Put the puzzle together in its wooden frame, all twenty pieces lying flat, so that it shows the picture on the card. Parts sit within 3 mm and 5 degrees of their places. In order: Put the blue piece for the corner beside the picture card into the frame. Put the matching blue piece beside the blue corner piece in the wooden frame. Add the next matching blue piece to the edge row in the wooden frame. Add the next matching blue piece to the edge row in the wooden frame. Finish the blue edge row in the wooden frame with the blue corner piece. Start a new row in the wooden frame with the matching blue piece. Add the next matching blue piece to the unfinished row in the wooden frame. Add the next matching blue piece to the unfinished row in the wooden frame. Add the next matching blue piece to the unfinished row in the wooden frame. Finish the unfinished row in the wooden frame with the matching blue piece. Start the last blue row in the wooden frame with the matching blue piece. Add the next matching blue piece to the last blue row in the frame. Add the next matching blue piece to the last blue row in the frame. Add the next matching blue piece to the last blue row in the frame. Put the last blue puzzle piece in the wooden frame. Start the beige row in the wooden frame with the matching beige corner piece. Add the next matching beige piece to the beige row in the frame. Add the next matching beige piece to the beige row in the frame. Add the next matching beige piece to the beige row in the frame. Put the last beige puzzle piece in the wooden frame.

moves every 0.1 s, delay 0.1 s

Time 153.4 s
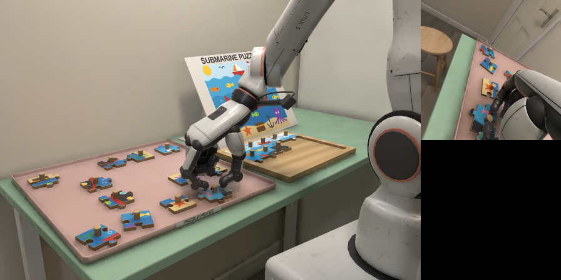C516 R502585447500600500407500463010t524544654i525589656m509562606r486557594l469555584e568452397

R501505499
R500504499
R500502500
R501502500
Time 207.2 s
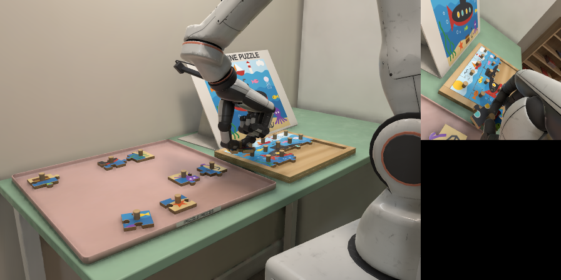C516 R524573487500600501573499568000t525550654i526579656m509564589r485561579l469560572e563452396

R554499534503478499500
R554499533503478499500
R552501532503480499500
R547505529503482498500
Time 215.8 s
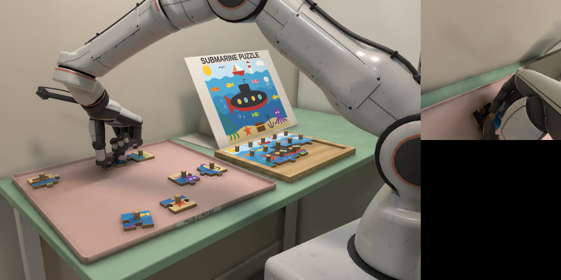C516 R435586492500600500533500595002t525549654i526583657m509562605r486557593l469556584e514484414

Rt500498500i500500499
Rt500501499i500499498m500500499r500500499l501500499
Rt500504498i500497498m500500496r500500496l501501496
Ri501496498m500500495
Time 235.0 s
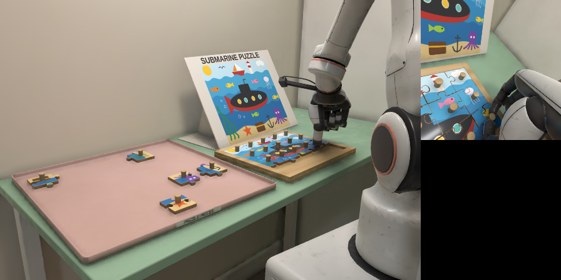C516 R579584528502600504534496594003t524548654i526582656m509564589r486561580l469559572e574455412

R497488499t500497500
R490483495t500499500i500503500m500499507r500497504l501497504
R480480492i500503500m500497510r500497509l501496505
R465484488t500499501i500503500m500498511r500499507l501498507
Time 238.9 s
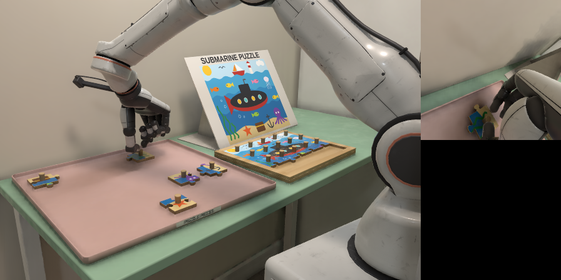C516 R451583507501600500533500594010t524544655i525589656m509561605r486557594l470556584e523478419

R501504500
R501505500
R501505500
R502504500
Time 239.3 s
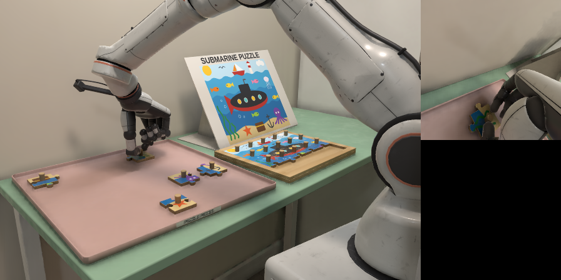C516 R451585507501600500533500594010t524544655i525589656m509561605r486557594l470556584e522478419

R502504500
R501503500
R501502499
R501502499
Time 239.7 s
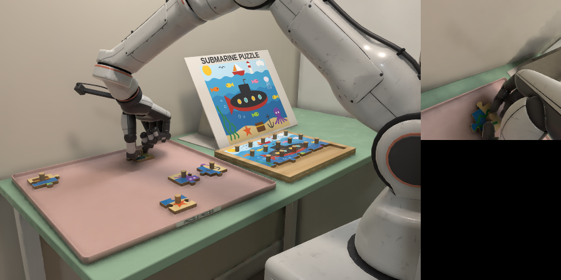C516 R451586507500600500533500594010t524544655i525589656m509561605r486557594l470556584e522479420

R501499500i499500501
hold
hold
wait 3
R501498499500499501500i500501501
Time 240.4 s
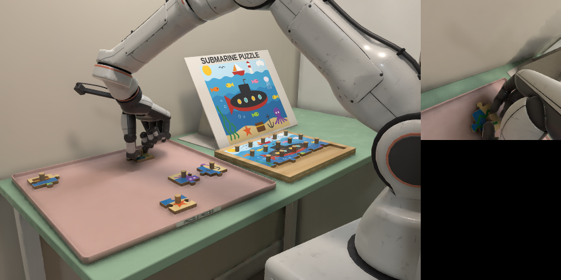C516 R451586507501600500533500594009t524544655i525589656m509561605r486557594l470556584e522479420

R501498498t500503500i500498501
R501498499500500501500t500505500i501495500
R501499500i501494499
Rt500503500i501494500
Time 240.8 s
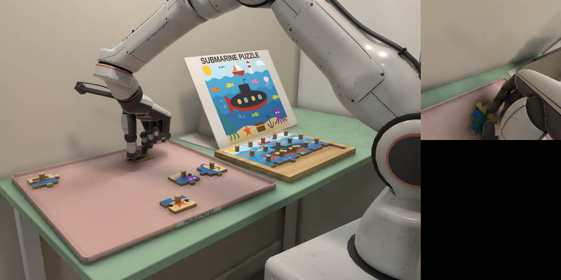C516 R451586507499600500533500595004t524548655i525585657m509561605r486557594l470556584e522478419

Rt500503500i500495500
Ri500495500
Rt500499499i500498499
Rt501501498i501497498m500500498r500501498l500500498
Rt501504497i501495496m500499495r500500496l501500496
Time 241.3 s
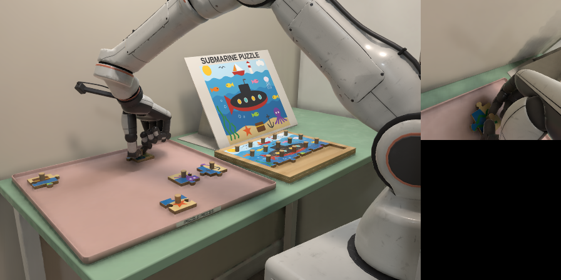C516 R451586507499600500533500594001t524549655i526581658m509561605r486557594l470556584e523478419

Rt501505497r500500496
Rt500506498i501495498m500500495r500500496l501501496
Rm500500495r500500496l501501496
Rm500500495r500500496
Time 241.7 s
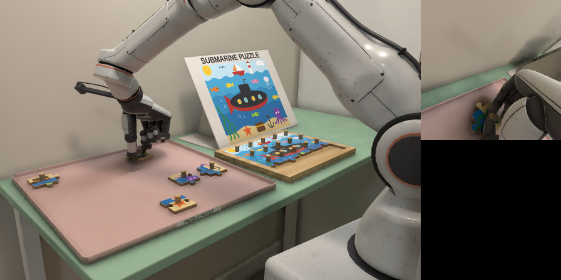C516 R451586507499600500533500594000t525550653i526579656m509561600r486557589l470556580e523478419

Rm500500496r500501496l500501497
R501498499m500500496r499501496l500501497
R501494499m500500496r499501496l500501497
R503488499
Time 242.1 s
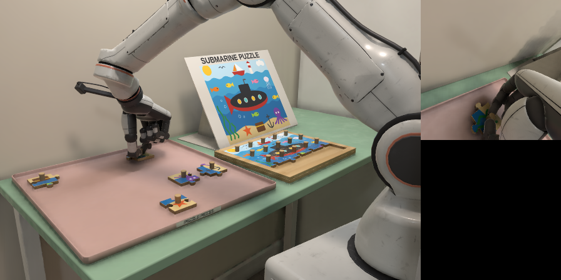C516 R451586507499600500533500594000t524550654i526580656m510561594r486557584l470558575e523478419

R508479498500503500500m500502498r500502498l500501498
R515473496500507500500
R530475491500514500500
R546481487500521499500m500501499r499502498
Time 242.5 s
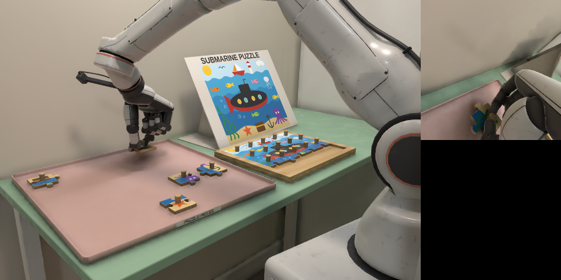C516 R456577505499600500540500592000t524551654i526580656m510563590r486559581l469559573e527472416

R556490484499525498500
R559496483499527498500
R561500483499529498500
R562500482499529498500
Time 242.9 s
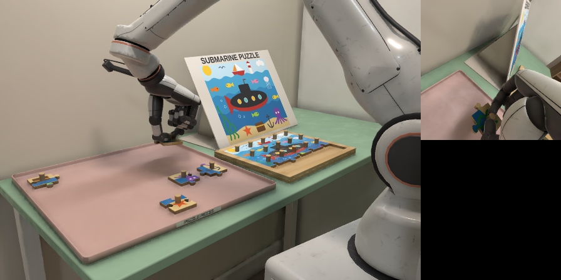C516 R476573499499600501567500574000t524551654i526580656m509564589r485561579l469559572e534467413

R561500482499528497500
R561500482499528497500
R560500483499529497500
R561500482499529498500
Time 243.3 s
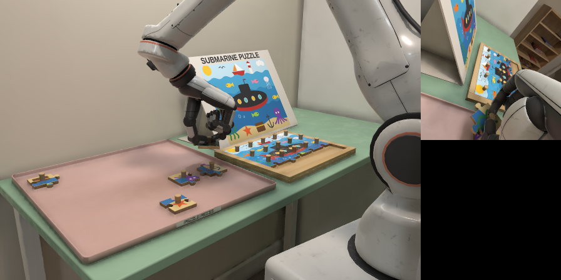C516 R506573491500600501594499535000t524551654i526580656m509564589r485561579l469559572e545461411

R561500482499528498500
R561501483500528497500
R559503483500528497500
R554506484499525498500
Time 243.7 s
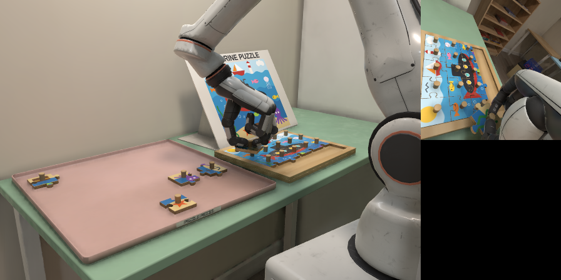C516 R528574484501600501600499499000t524551654i526580656m509564589r485561579l469559572e552458410

R543512487499520498500
R529517491499514498500
R515516495499507498500
R506511498500503498500
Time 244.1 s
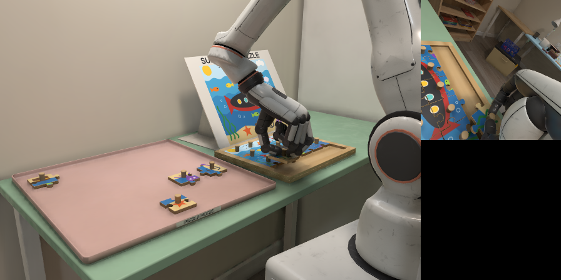C516 R547580478502600500595498468000t524551654i526580656m509564589r485561579l469559572e557457412

R502506499
hold
hold
hold
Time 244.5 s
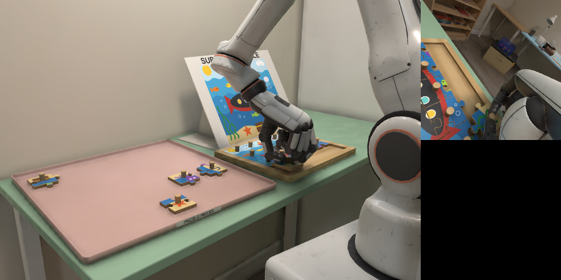C516 R548582478504600500594496467000t524551654i526580656m509564589r485561579l469559572e556458413

hold
hold
R500500499
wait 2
R500499500t502504499
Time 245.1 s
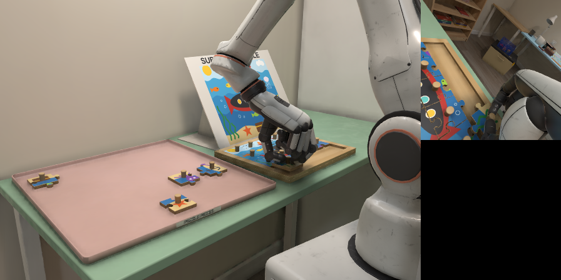C516 R548582478504600500594496467000t524551654i526580656m509564589r485561579l469559572e556458413

hold
hold
R499499500500502500500
R498498501501503499500
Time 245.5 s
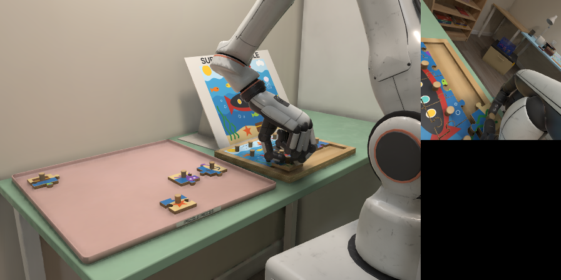C516 R548582478504600500594496467000t525550654i526580656m509564589r485561579l469559572e556458413

R498499501501503498500
R499501500
R499502500500502500500
R500503500500501500500
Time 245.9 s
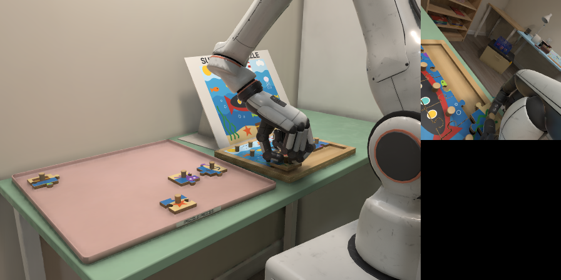C516 R547582479506600501593495462000t525550654i526580656m509564589r485561579l469559572e555459415

R501503500
R501504499
R501505499
R501499500
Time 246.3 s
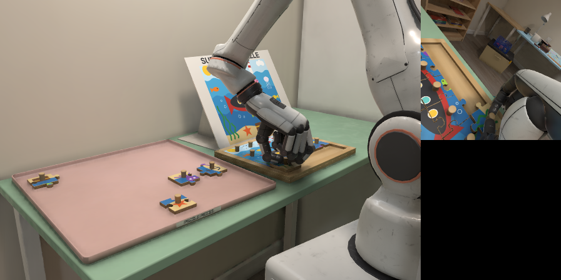C516 R547583479506600501593495462000t525551653i526580656m509564589r485561579l469559572e554459416

hold
hold
hold
R500499499
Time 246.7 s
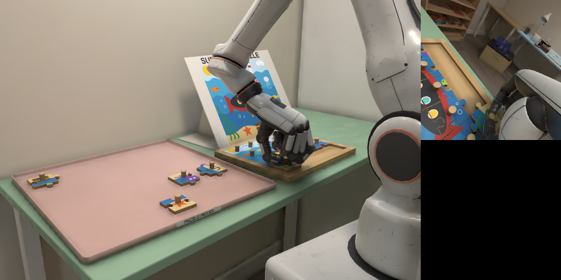C516 R547583479506600501592495462000t525550654i526580656m509564589r485561579l469559572e554459416

hold
hold
R501498499500499500500
R501497499500498500500
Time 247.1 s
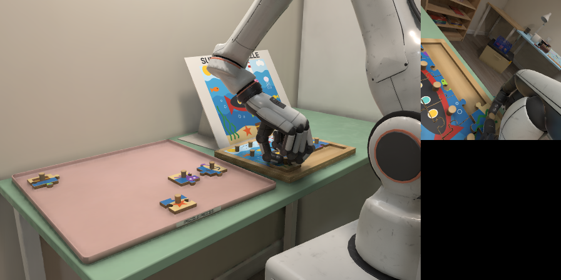C516 R547583479506600501593495463000t525550654i526579656m509564589r485561579l469559572e554459416

R501498498500496500500
R501499498500496500500
hold
R501500499500499500500
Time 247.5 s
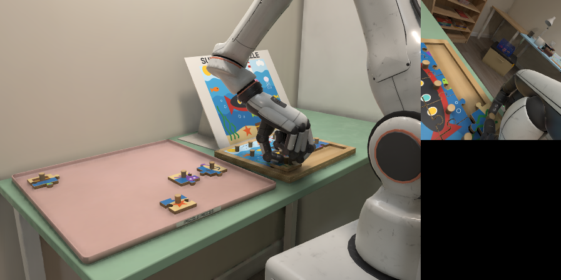C516 R547582478506600501594494467000t525550654i526579656m509564589r485561579l469559572e555459414

R501501499
R500502500
R500503500
R500504500
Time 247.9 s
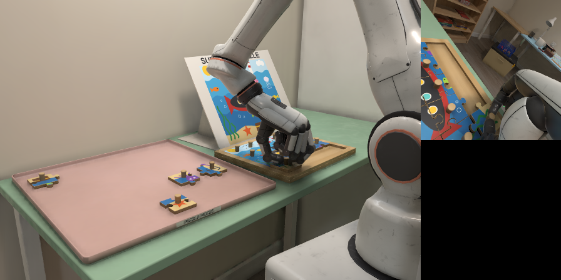C516 R547583478506600501595494468000t526550654i526579656m509564589r485561579l469559572e554459414

R501505499
R501505499
hold
hold
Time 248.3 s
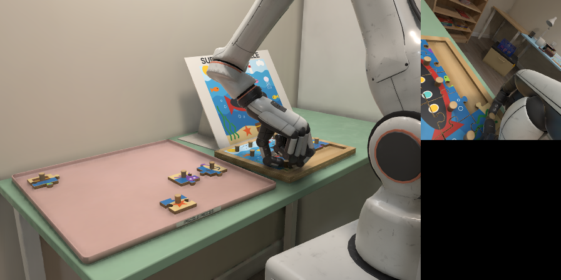C516 R547585478506600501595494468000t526550654i526579656m509564589r485561579l469559572e554459415

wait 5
R500499499t499503499
R500498500t500501499i500498499
R501498500t500499500i500501500
R501497500
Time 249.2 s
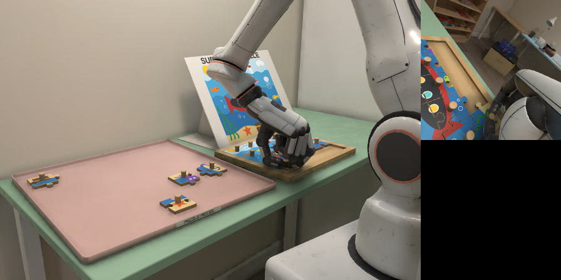C516 R547585478506600501595494468001t525549654i526580656m509564589r485561579l469559572e554459415

R501497499t501499500i500502500
R500496499t501498500i500502500
R500493499t500495500i499504499
R499489499t500496500i500503500
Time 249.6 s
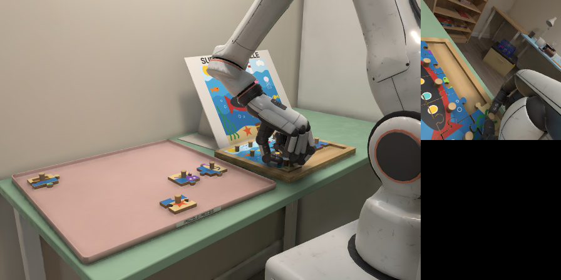C516 R547583478506600501595494468005t526547654i526583656m509564589r485561579l469559572e555459414

R492483494500499501500t499499500i499504500m500499505r500499502l500499502
R482479487500497501500i499503500m500498509r500499505l500499505
R469482477500495501500t499500500i499503500m500498510r501496507l501496506
R460489470499494501500m499500509r500498508l501498507
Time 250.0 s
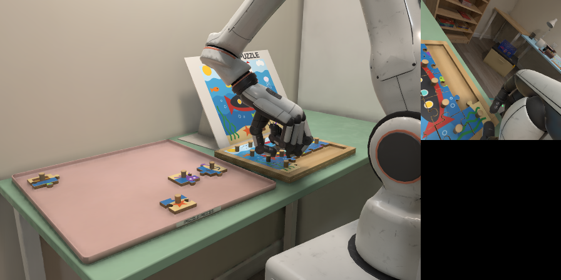C516 R539575473505600501596496472008t525545654i525588656m510561598r486558585l469557577e556456408

R453495466499493501500m499501506r500500505l500500505
R449498463499492501500m500500503r500501505l500501504
R449500462499492502500m500500502r500500503
R450500463498492503500r500500503l501500502
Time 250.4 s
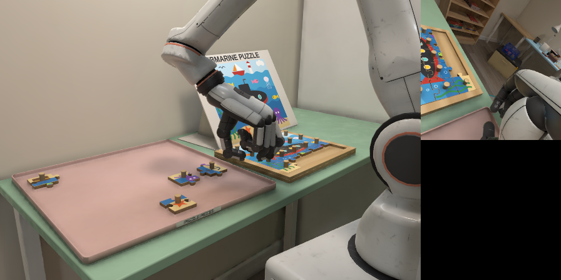C516 R520574460505600502598496481009t525545654i525589656m509561604r486558591l469556583e551456404

R449500463498492503500r500499502l501499501
R449500463499492503500l501499501
R452502465499492503500
R456504468498493503500
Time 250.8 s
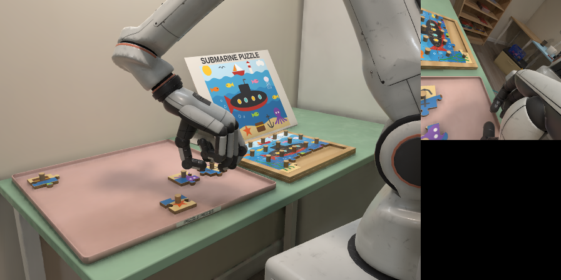C516 R495574442502600501600498495009t525545654i525589656m509561605r486557594l470555584e541459399

R465509474498495502500
R474513481499496502500
R486514490
R496510497499499502500
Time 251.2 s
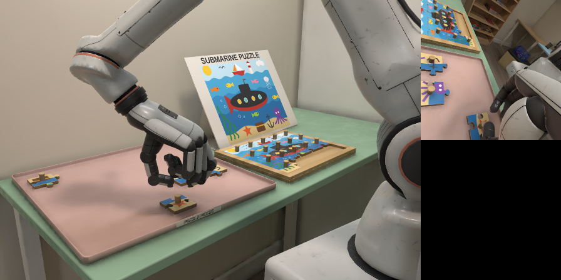C516 R483578433501600501600499501009t525545654i525589656m509561605r486557594l470555584e534462397

R500506500
hold
hold
hold
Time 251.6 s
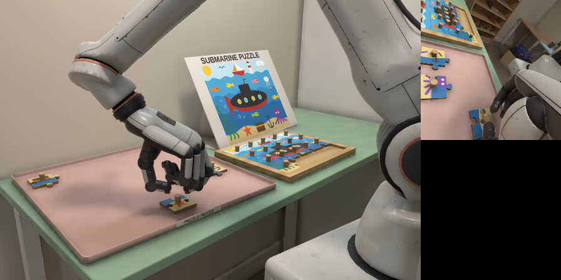C516 R483581433500600500600500501009t525545654i525589656m509561605r486557594l470555584e533463398

hold
hold
R502501500
R502503500
R502504501
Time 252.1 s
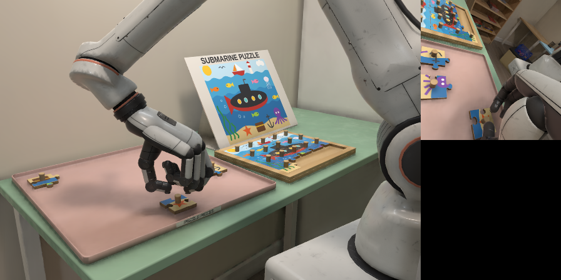C516 R483581433500600500600500501009t525545654i525589656m509561605r486557594l470555584e533463398

R501504501
R501504500
R501504500
R501504500
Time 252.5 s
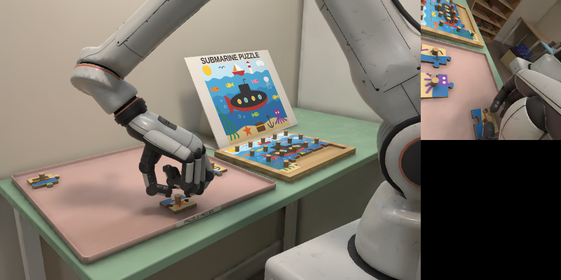C516 R483583434500600500600500501009t525545654i525589656m509561605r486557594l470555584e532463398

R501504500
R501504499
R501504500
R502503500
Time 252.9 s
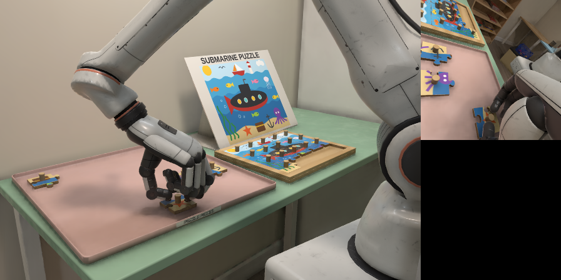C516 R483586433500600500600500501009t525545654i525589656m509561605r486557594l470555584e531464398

R502502500
R501502500
R501502500
R501499500t500500501i500500501
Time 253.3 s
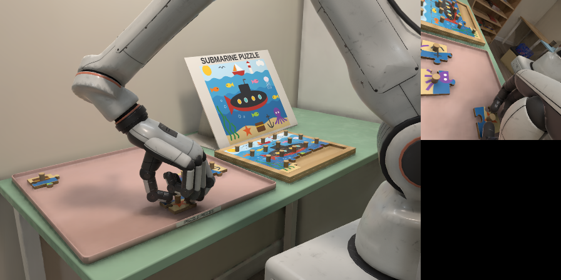C516 R483587433500600500600500501009t525545654i525589656m509561605r486557594l470555584e530464399

hold
hold
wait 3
R500499500500499501500
R500498500t500503500i500498501
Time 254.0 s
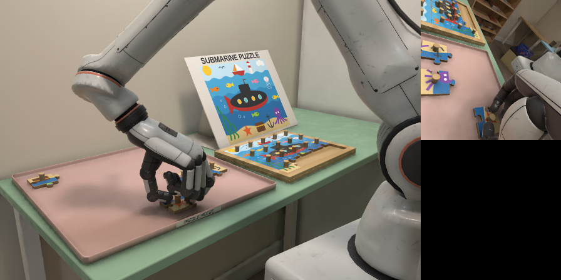C516 R483586433500600500600500502009t525545655i525589657m509561605r486557594l470555584e531464398

Rt500505500i501495500
Ri501494500
Rt500503500i501494500
Rt500503500i500495500m500500501
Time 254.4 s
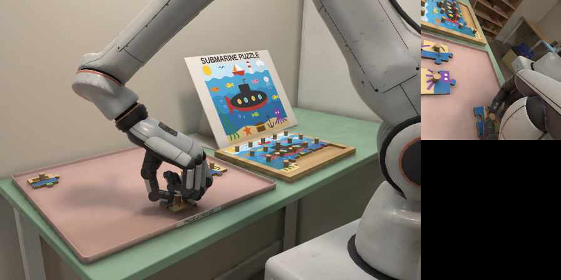C516 R483586433499600500600501502002t525549655i526583657m509561605r486557594l470555584e531464398

Ri500494500
Rt500500499i500498499r500500499
R501500499t500502497i500497497m500501497r500501497l500501498
R501499499t501505496i501495496m500499495r500500496l501501496
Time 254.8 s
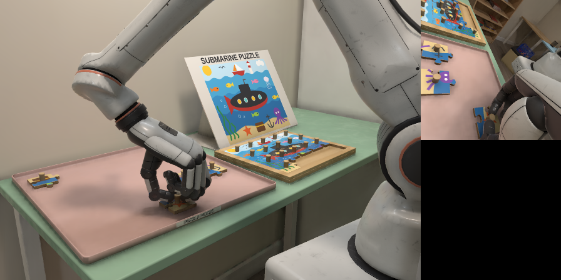C516 R483586433499600500600501502001t525549654i526580657m509562604r486557593l470556584e531464398

R501495500m500500495r500500496
R502489501t501505498i501495498m500500495r500500496l501501496
R506481504t500505499m500500495r500500496l501501497
R512475508m500500496r500501496l500501497
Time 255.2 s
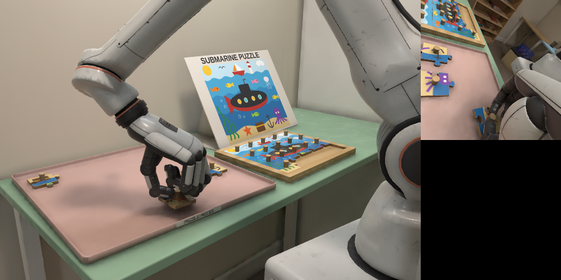C516 R484582434499600500600501502000t525550653i526580656m509562597r486557587l470557578e534462398

R523476516501500499500m500500496r500501496l500501497
R534481525m500500496r499501496l500501497
R542488531m500500496r499501496l500501497
R545495533
